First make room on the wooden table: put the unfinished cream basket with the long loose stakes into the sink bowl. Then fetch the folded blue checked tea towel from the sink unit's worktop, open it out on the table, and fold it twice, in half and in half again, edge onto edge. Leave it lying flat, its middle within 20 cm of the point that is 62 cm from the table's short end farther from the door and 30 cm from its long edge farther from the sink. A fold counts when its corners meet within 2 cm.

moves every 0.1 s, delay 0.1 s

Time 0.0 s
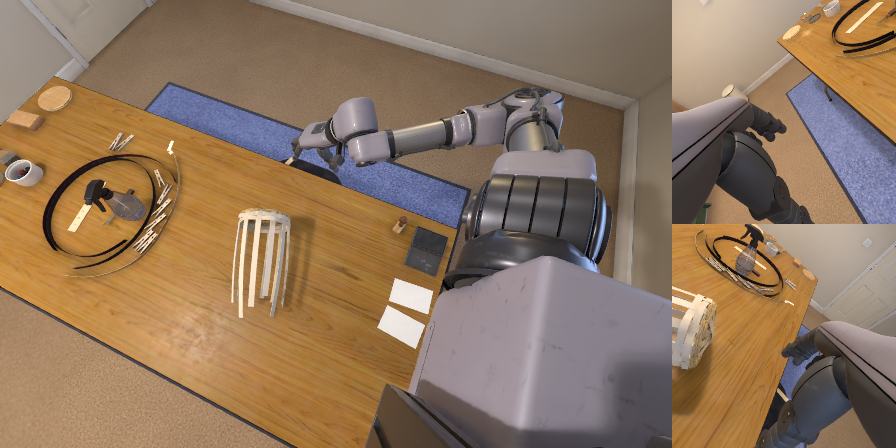C568 R482661361500600500408500540096t515488623i526605624m505606625r484606622l460602603e587602343 L355661183500600500592500460096t515512623i526395624m505394625r484394622l460398603e453635158 E433569

hold
B498505500
B492516500
B484530501
B480539501
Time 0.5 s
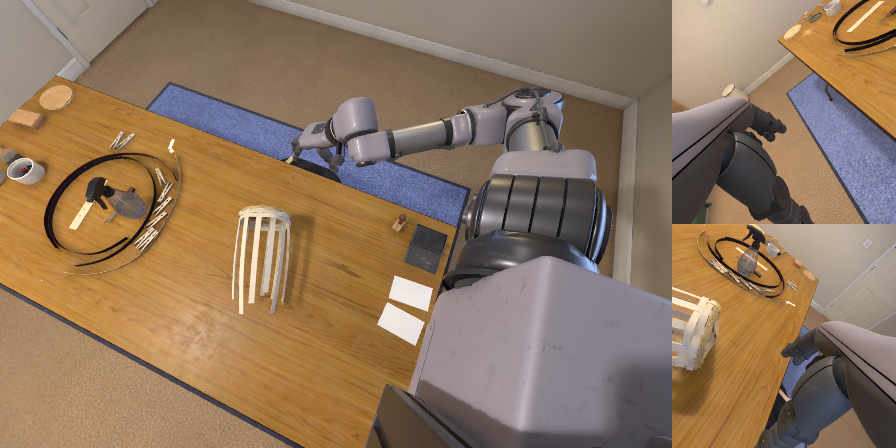C568 R482661361500600500408500540096t515488623i526605624m505606625r484606622l460602603e586602345 L354661184500600500592500460096t515512623i526395624m505394625r484394622l460398603e452635159 E433569

B480538501
B485530501
B493514501
hold
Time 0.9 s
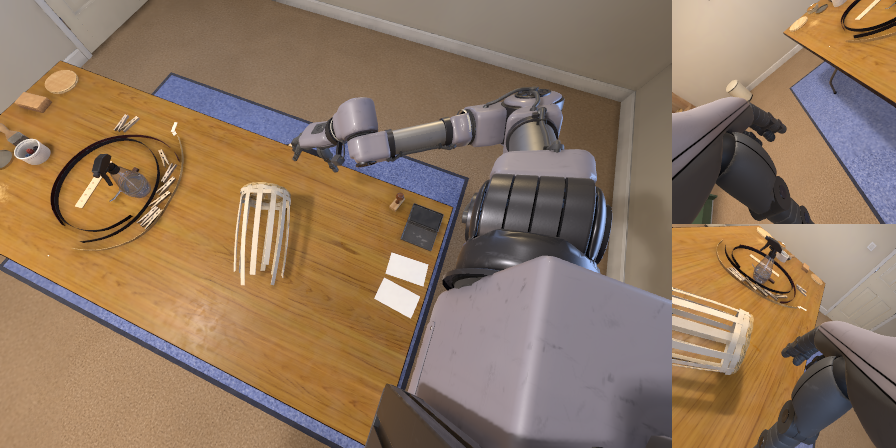C569 R483661360500600500408500540096t515488623i526605624m505606625r484606622l460602603e587602344 L355661183500600500592500460096t515512623i526395624m505394625r484394622l460398603e453635159 E433569

hold
hold
hold
hold
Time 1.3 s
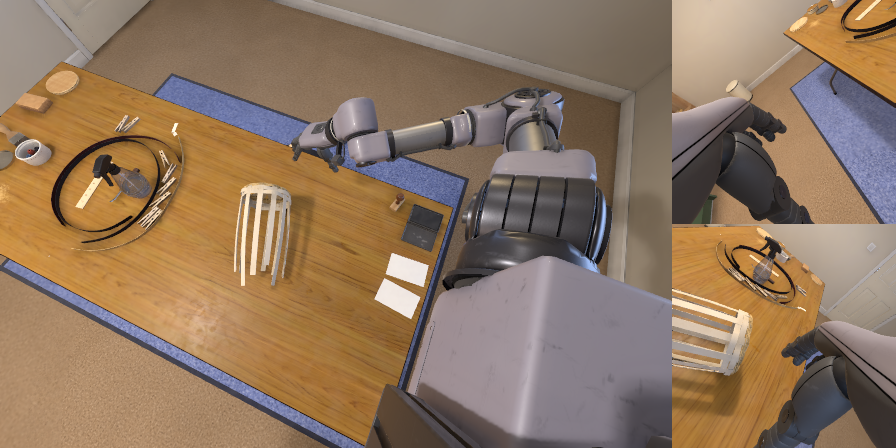C568 R482661361500600500408500540096t515488623i526605624m505606625r484606622l460602603e587602343 L355661183500600500592500460096t515512623i526395624m505394625r484394622l460398603e453635157 E433569

R497500500500503500500t500501500i500499500m500499500r500499500l500499500
R493501499500506500500t500504501i500496501m500495500r500496500l501497502
R486502497500510500500t500507501i499493501m500492500r501492500l501495503
R481503497501513500500t500509501i499491501m500490500r501490500l502493504
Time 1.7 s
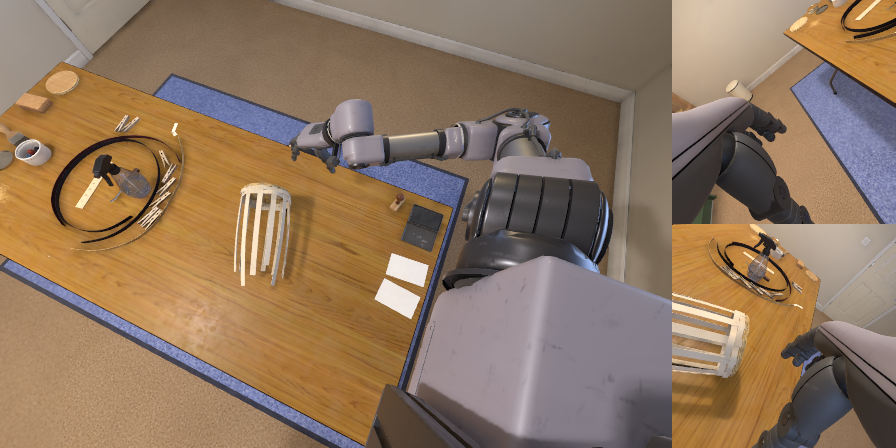C568 R480661361500600500411500546096t515491624i526602625m505603625r484603622l461600604e585610339 L355661183500600500592500460096t515512623i526395624m505394625r484394622l460398603e453635158 E433569

R477504496501516500500i499490500m500490500r501490500l502493503
R475504496500518500500t500505500i500496500m500495500r500495500l501496502
R474503495500519500500t500504500i500497500m500496500r500496500
R475504496501519499500t500501500i500501500m500499500l501497501
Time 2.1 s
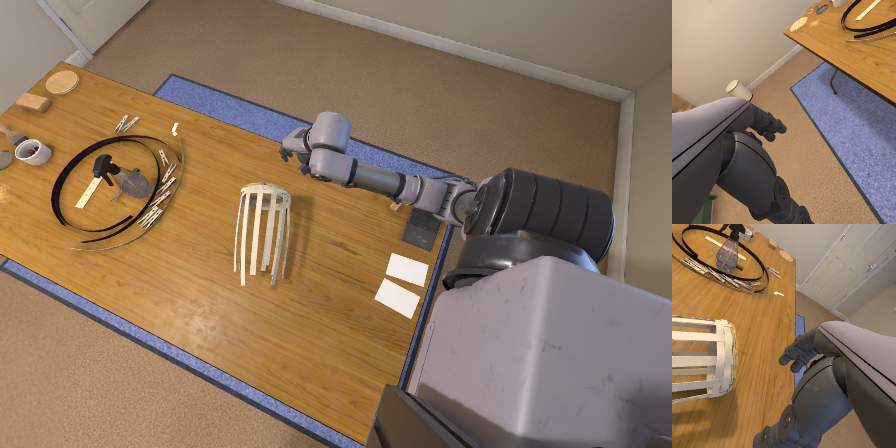C568 R470663359499600499425500567078t515500624i525592626m505593625r485593622l462593608e565639317 L355661183500600500592500460096t515512623i526395624m505394625r484394622l460398603e453635158 E433569

R475504496501519499500t500508501i500495500m500497500
R474504496500519499500t500501500i500500499m500499500l500501500
R475504496500519500500t500501500i500501500l500501500
R474504496501519500500t500509500i500497500m500497500
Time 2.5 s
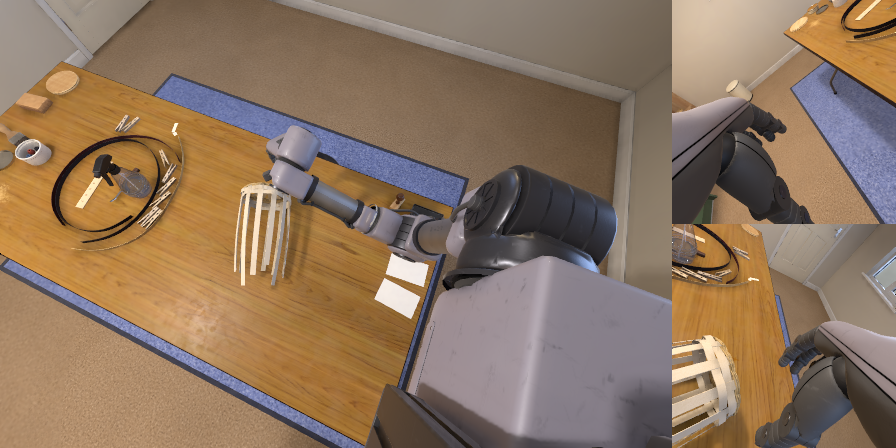C568 R459665357500600499448501585072t515504625i524590625m505591625r485591622l463591608e539648300 L355661183500600500592500460096t515512623i526395624m505394625r484394622l460398603e453635158 E433569

R475505496501519499500t500499500i500499500m500499500l500498501
R474505496501519499500t500502500i500498500m500499500
R474505496501519500500t500495499i500501500m500501500
R475506495500518500500i500501500
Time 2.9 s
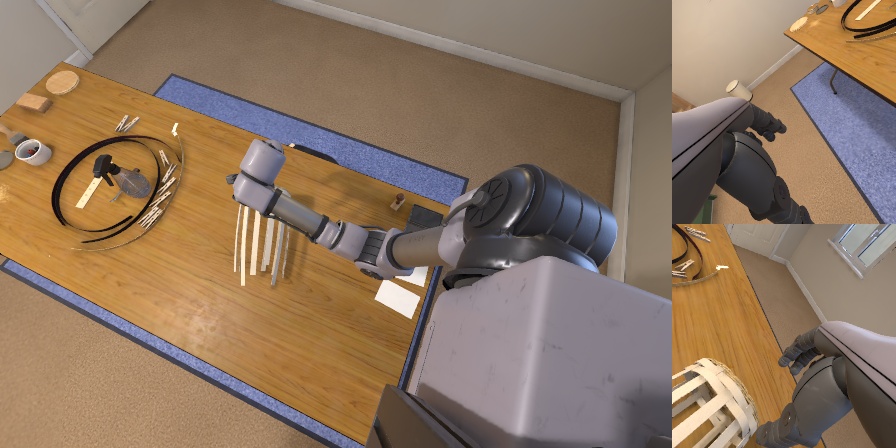C568 R449666355500600500471500596068t515506625i524589625m505589625r485591622l463590609e520647290 L355661183500600500592500460096t515512623i526395624m505394625r484394622l460398603e453635158 E433569

R477506496500517500500m500501500
R480505497500515500500
R485503498500511500500
R490502498501507500500
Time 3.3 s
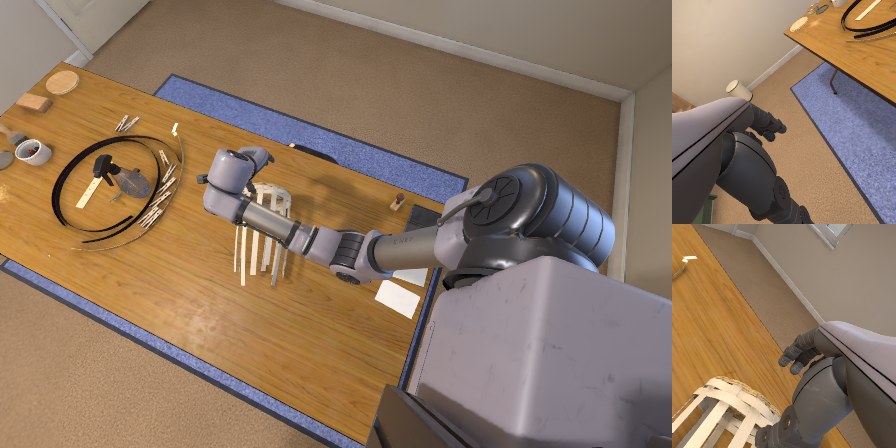C568 R438669353500600500499500600072t515503624i524590625m505590625r485591622l463590609e507641287 L354661183500600500592500460096t515512623i526395624m505394625r484394622l460398603e453635158 E433569

R496501499501503500500
hold
hold
R499507501
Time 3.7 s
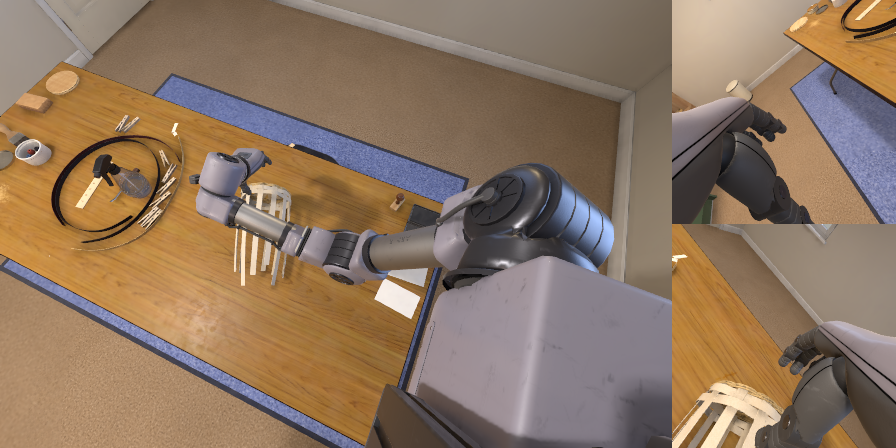C568 R436669353500600501503499600072t515503624i524590625m505590625r485591622l463590609e503640287 L355661183500600500592500460096t515512623i526395624m505394625r484394622l460398603e453635158 E433569

R498515502499500500500
R498524502
R497530502
R498531501500500501500
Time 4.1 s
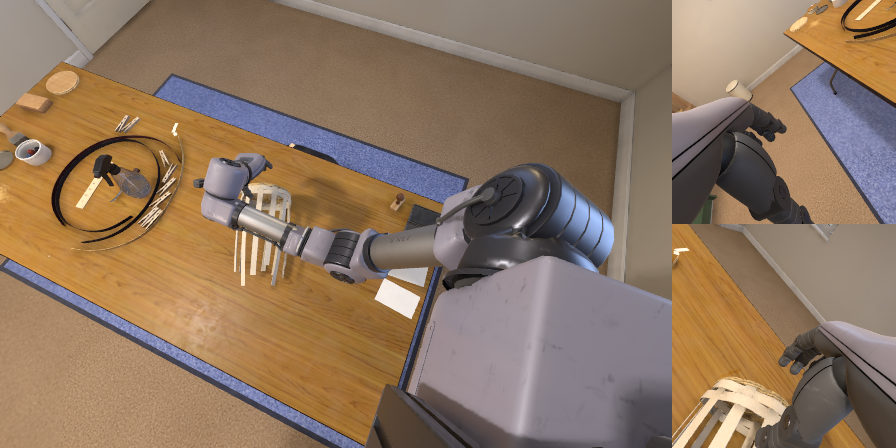C568 R435677354500600500503500600072t515503624i524590625m505590625r485591622l463590609e504640287 L354661183500600500592500460096t515512623i526395624m505394625r484394622l460398603e453635157 E433569

R498527501
R499520500
R500513500
hold
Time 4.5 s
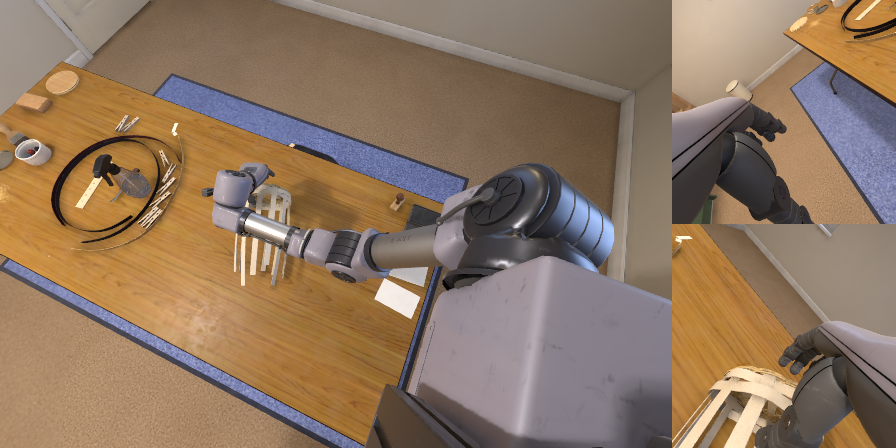C568 R434688354500600500503500600072t515503624i524590625m505590625r485591622l463590609e504640288 L354661183500600500592500460096t515512623i526395624m505394625r484394622l460398603e453635157 E433569

R500501500
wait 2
Rt500503500i500498500m500498500r500498500l500498501
R500500500t500507500i500495500m500495500r500495500l501495501
Rm500495500
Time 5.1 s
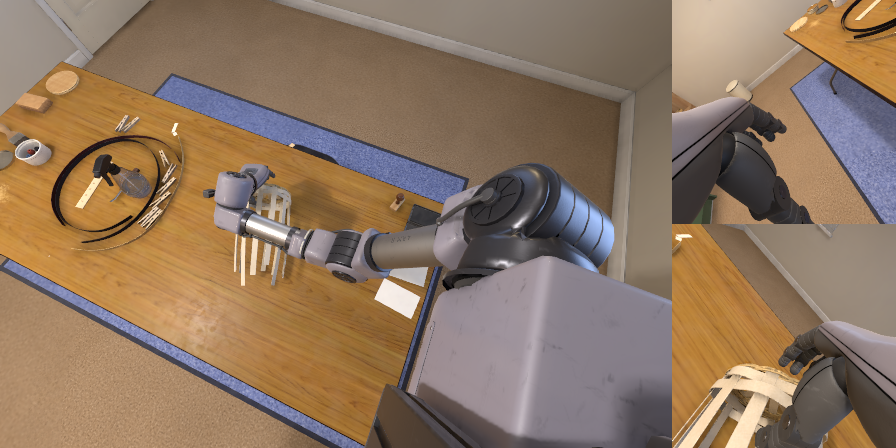C568 R434689354499600500503500600071t515503624i524590625m505590625r485590622l463589609e505640288 L355661183500600500592500460096t515512623i526395624m505394625r484394622l460398603e453635157 E433569

Rt500506500i500495500m500495500r500495500l501497500
Rt500505500i500495500m500495500r500495500l500501499
Rt500505500i500495500m500495500r500495500l499502498
Rt500504500i500495500m500495500r500495500
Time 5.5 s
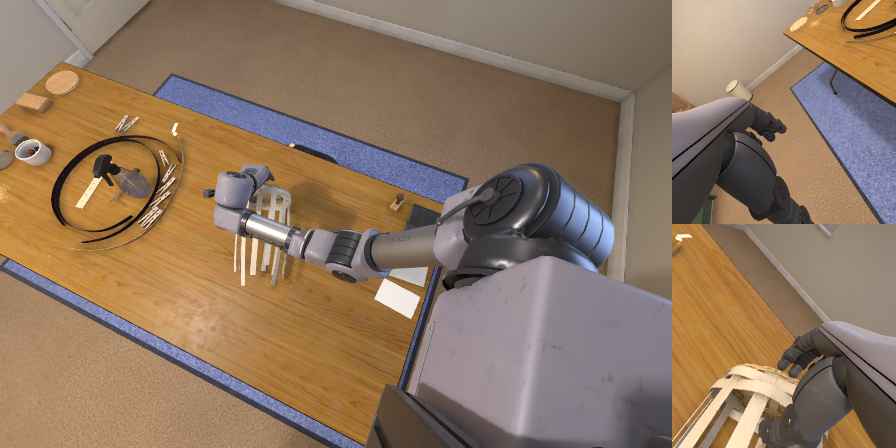C568 R434689354499600500503500600058t515511624i524584625m505584625r486585622l465581611e505640288 L355661183500600500592500460096t515512623i526395624m505394625r484394622l460398603e453635157 E433569

Rt500504500i500495500m500495500r500495500
Rt500504500i500495500m500495500r500495500l500498499
Rt500504500i500495500m500495500r500495500l501495500
Rt500504500i500495500m500495500r500495500l501494500
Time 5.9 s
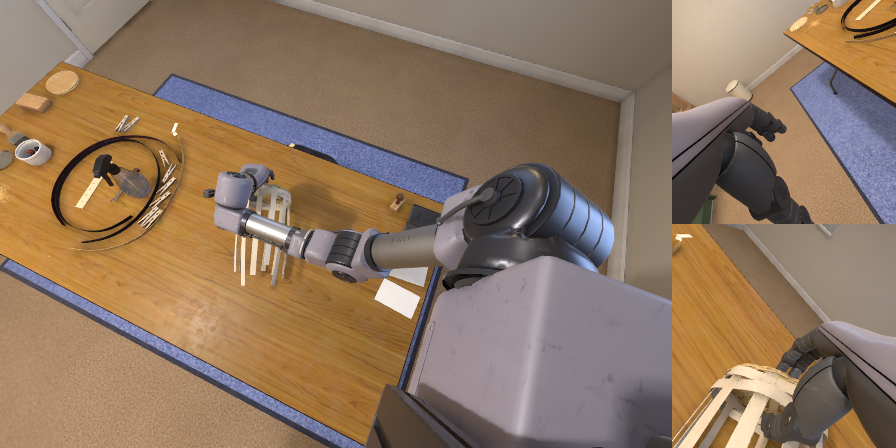C568 R434689354499600500503500600045t515516624i523577625m505576625r486577622l465582609e505640288 L355661183500600500592500460096t515512623i526395624m505394625r484394622l460398603e453635157 E433569

Ri500495500m500495500r500495500l501494500
Rt500503500i500495500m500495500r500495500l501495500
Rt500503500i500495500m500495500r500495500l501495500
Rt500504500i499495500m500495500r500495500l501495500
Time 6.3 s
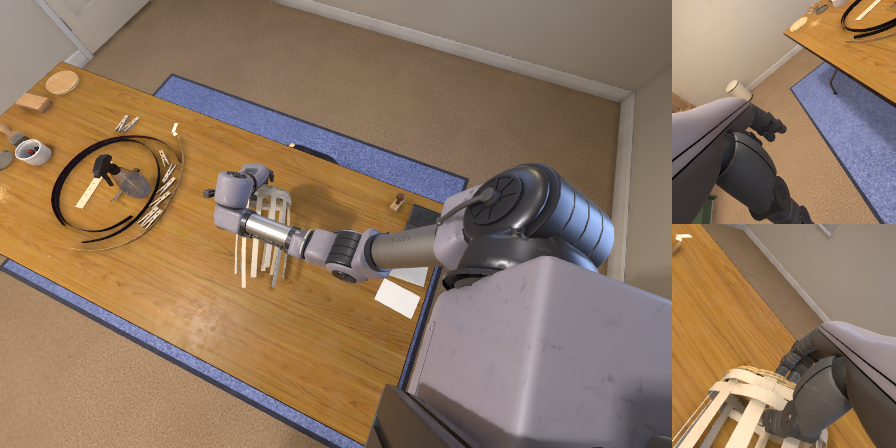C568 R434689354499600500503500600035t515520624i523570625m505570625r487571622l466575609e505640288 L355661183500600500592500460096t515512623i526395624m505394625r484394622l460398603e453635157 E433569

Rt500502500i500499500m500499500r501494500l501494500
Rt500507499i500497499m500499499l501493500
Rt501512497i500495498m500499498r500498499
Rt501513497i500494498m500498499r500497499
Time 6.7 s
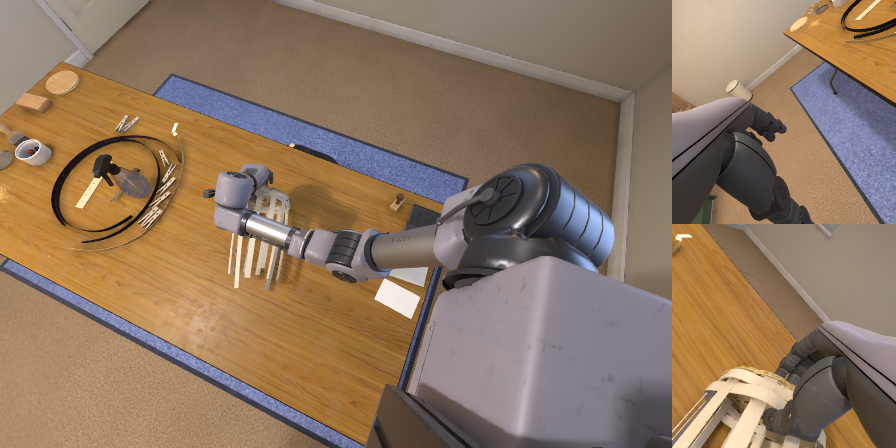C568 R434689354499600500503500600031t515522624i522568626m505568625r488566622l468567609e505640288 L355661183500600500592500460096t515512623i526395624m505394625r484394622l460398603e453635158 E433569

Rt500511498i499492498m500496499l500498500
Rt500507499l500498500
Ri499492498m500496499r500497499l501498500
Rt500504500i500494499m500497500r500499500l501497500
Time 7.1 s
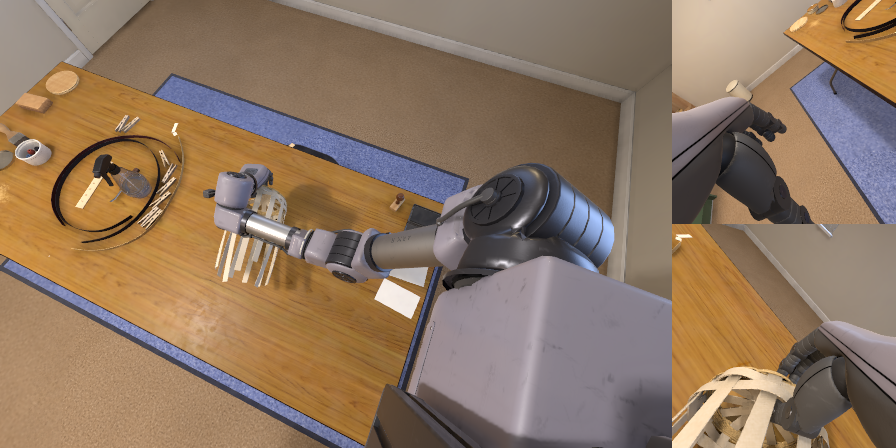C568 R434689354499600500503500600017t516532622i522563624m505564624r488564621l468564609e505640288 L355661183500600500592500460096t515512623i526395624m505394625r484394622l460398603e453635158 E433569

hold
R500499500t500505499i500495499m500498500l501497500 L501499500500501500500t500498501i500502501m500502500r500502500l500502501
R500495500t500505499i500494499m500497500r500499500l501497500 L503498501500503500500t500495501i499505501m500506500r501506500l501504502
R500491500t500505499i500493499m500496500 L505496502501505501500t500492501i499508501m500509500r501509500l501506503
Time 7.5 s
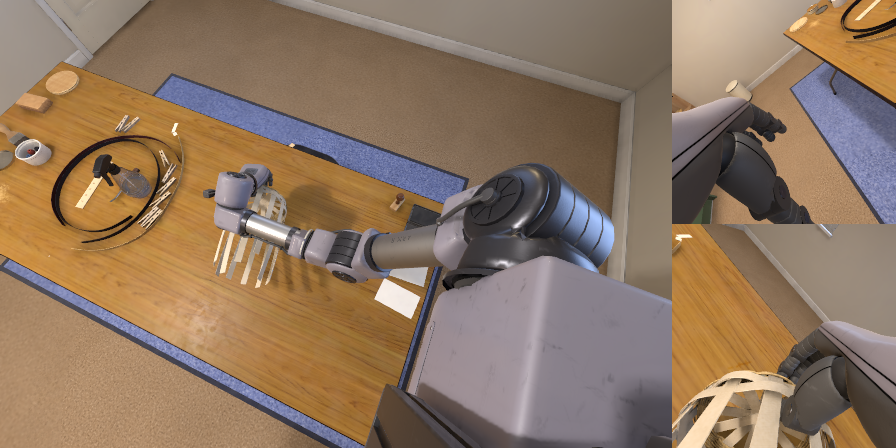C568 R434689354499600500503500600012t516534622i522561624m505562624r488563621l469561609e505640288 L355661183500600500592500460096t515512623i526395624m505394625r484394622l460398603e453635157 E433569

R500485500r500499500l500498500 L508493503502509502500t500490501i499510500m500510500r501510500l501506503
R500479500t500501500l500498500 L512490504502512502500t500489500i499510500m500510500r501510500l501506503
R501473501501501500500t500498501i500498499l501498500 L517487506502514501500t500489500i499510500m500511500r501510500l502507503
R504470503503502499500t500500501i500497499m500499500 L521483508503516502500t500490500i499510500m500511500r501510500l502508502
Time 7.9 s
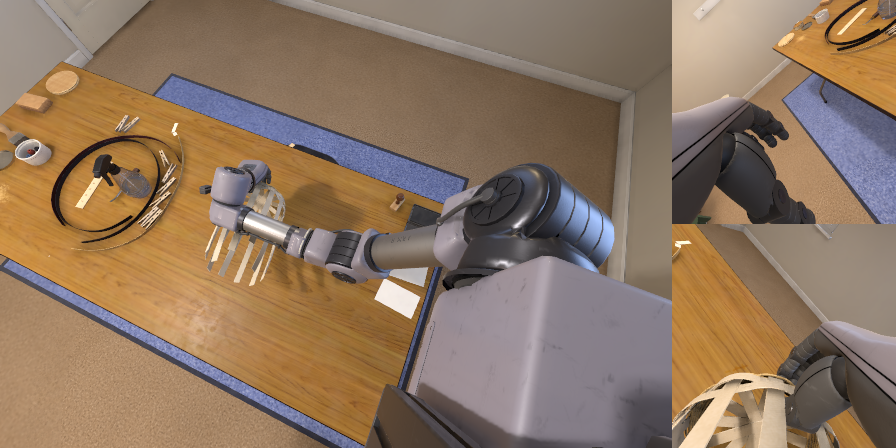C568 R434682354499600500503500600006t515537622i521557624m505558624r488562621l470557609e504640287 L358658185498600502585503448077t515500625i525408626m505406625r485407622l462406607e454635153 E433569

R508468504505502499500t500502500r500499500 L526479510503516502500t500490500i499510500m500511500r501511500l502509501
R510467505506503499500t500506498i500496499 L530475511503516501500t500489500i499510500m500511500r501511500l502510500
R512466506508504498500t500507498i500495499m500498499 L533473513503516501500t500490500i499510500m500511500r501511500l502509500
R513464507509504498500r500499500 L534472513502515502500t500491500i500505500m500505500r500505500l502509500
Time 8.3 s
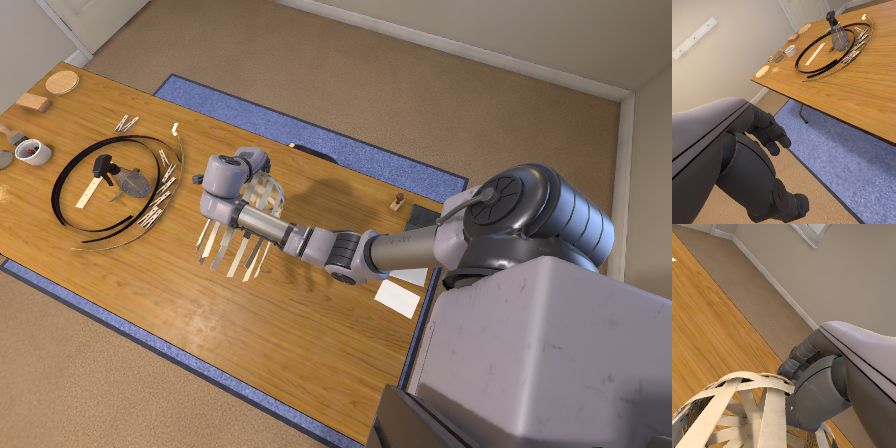C568 R438668356500600507507493600006t515537623i521557624m505558624r488561621l470556609e504640287 L369649189496600507570508429051t515487625i523420626m505421625r486420622l465418609e458633142 E433569

R514464507510504499500i500493498m500496499l500498500 L536471513503515502500t500498500i499505500m500505500r500505500l501505500
R513465507510505499500r500499500 L535471514503516501500t500497500i500504500l501505500
R513465506509505498500t501505499m500496499r500499500 L535471514503516501500t500497499i500504499m500502499r500503500
R513464507509504498500t501506499l500498500 L534471514503515501500t499500500i500501500m500501500r500501500l500501500
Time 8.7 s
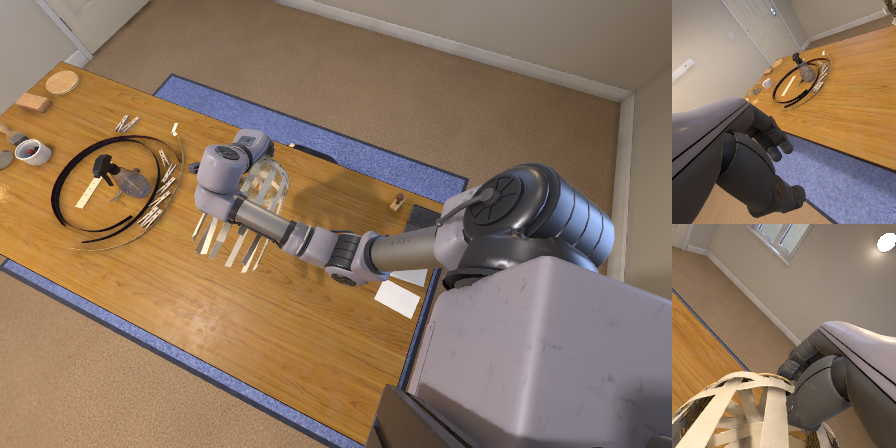C568 R444652359503598521513478597003t515538622i521556624m505556624r488560621l470555609e504640286 L385636195494599511552512415036t515480625i523428626m505428625r487428622l466427609e460627130 E433569

R513469507508504499500m500497499r500499500 L531474512503514501500t499500500i500501500l500501500
R510473506507504499500t501507498i500494498m500496499 L527478510502512501500t500493499i500504499m500502500
R507480504506502499500i500493498r500499500l500499500 L520483508502509500500t500498500i500500499m500501500
R505488503504501499500 L512489505502505500500i500499500
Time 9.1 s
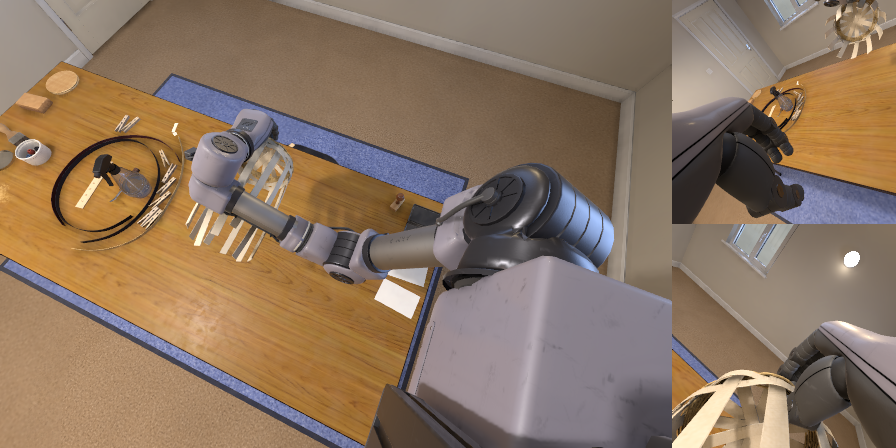C568 R449638363507594533518466592002t515538623i521555624m505555624r488559621l471553609e503639287 L398625200494599515532516407031t515477624i522431625m505430625r487429622l467429609e460618119 E433569

R503495501 L505495502501502500500m500499500
hold
hold
L500500500
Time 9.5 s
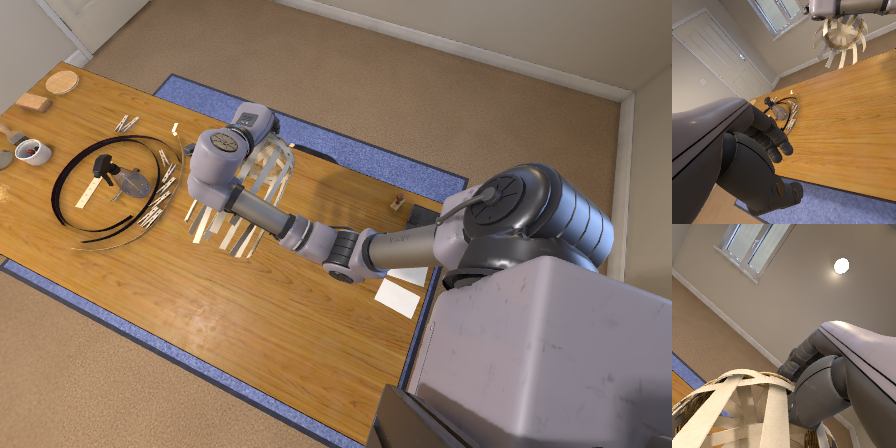C568 R451635363508593537519463591002t515538623i521555625m505554624r488558621l471553609e503639287 L402622202495598516528517406031t515476624i523430625m505430625r487429622l467429609e459615117 E433569

E504500
E520499
Rt501507498m500496498r500499500l500499500 E549498
E582497
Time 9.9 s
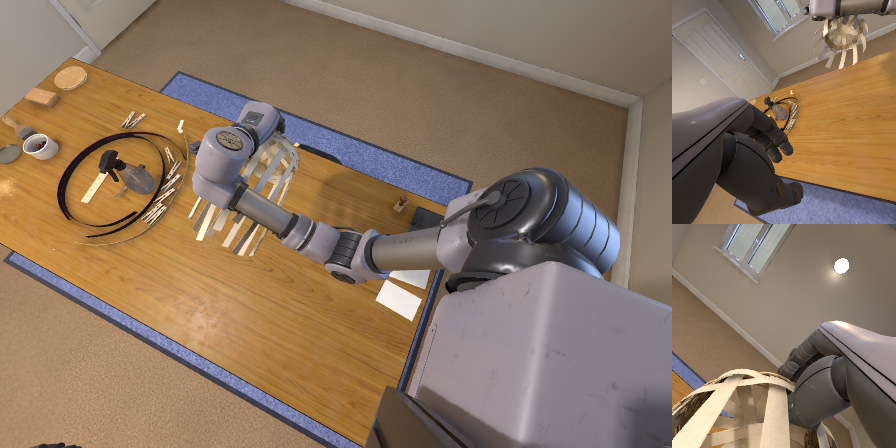C568 R454635364509593536521463590002t515538623i521555625m505554624r488558621l471553609e504639287 L401622204495598517526517405031t515476624i523430625m505429625r487429622l467429609e456615118 E435569

E612495
E633494
E644494
E642494
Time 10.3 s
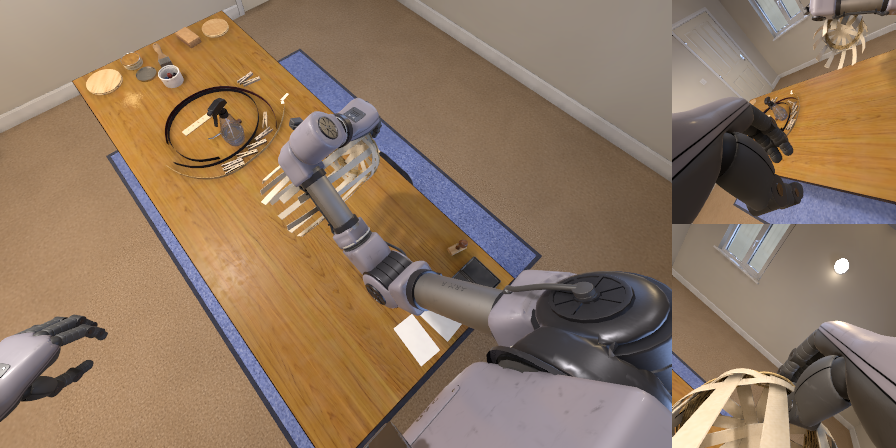C567 R521635369525593527563463568001t515538623i521555625m505554624r488557621l471552609e528640276 L397622255504598517476517405031t515476624i523430625m505429625r487429622l467429609e403615152 E464567

E629495
E604496
E570497
hold
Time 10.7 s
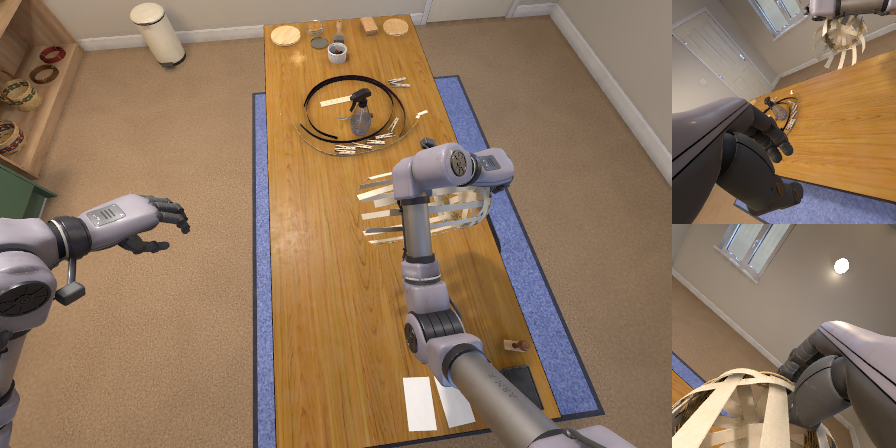C566 R581635340535593512588463530001t515538623i521555625m505554624r488557621l471552609e543640256 L418623300512598513433517428031t515476624i523430625m505429625r487429622l467429609e374615207 E493566

hold
hold
hold
hold
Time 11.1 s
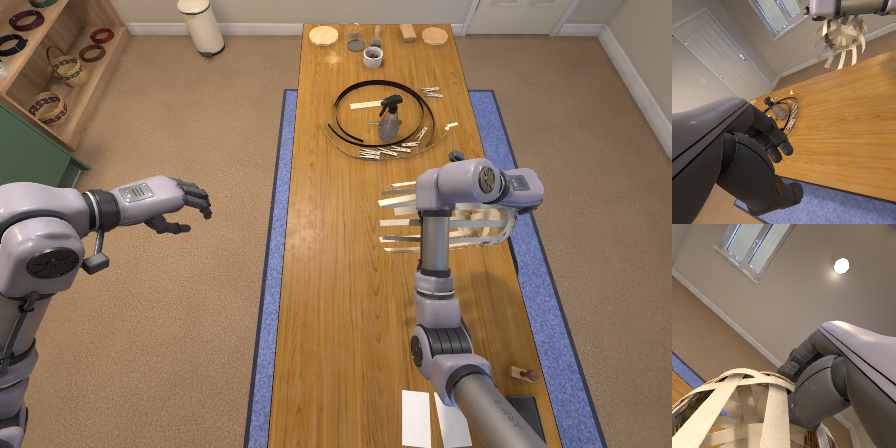C566 R594635328537593507591463519001t515538623i521555625m505554624r488557621l471552609e545640250 L426623309513598511424517437031t515476624i523430625m505429625r487429622l467429609e371615223 E500566

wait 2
B501501501
Rm500495497r500499500 B503505503
B505510507
B508516511
B511522515
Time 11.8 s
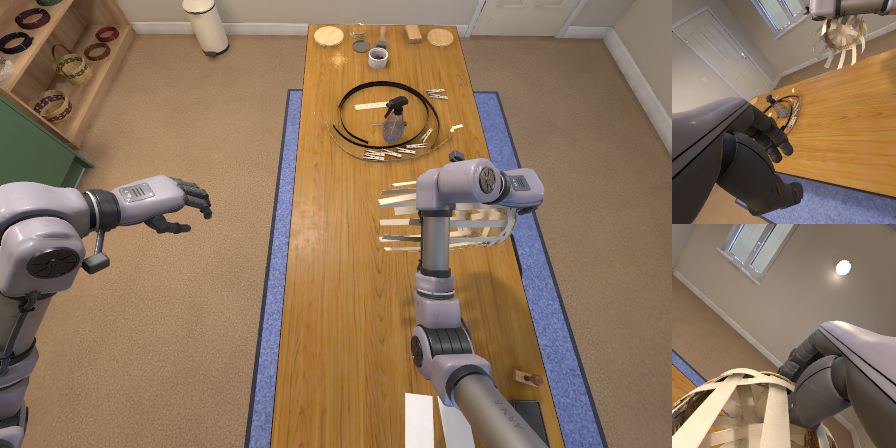C566 R594635328537593507591463519001t515538623i521554624m505554624r488556621l471552609e546640249 L426623309513598511424517437031t515476624i523430625m505429625r487429622l467429609e372615223 E500566

R499500501 B513527518
B516532522
B518537525
B520541528
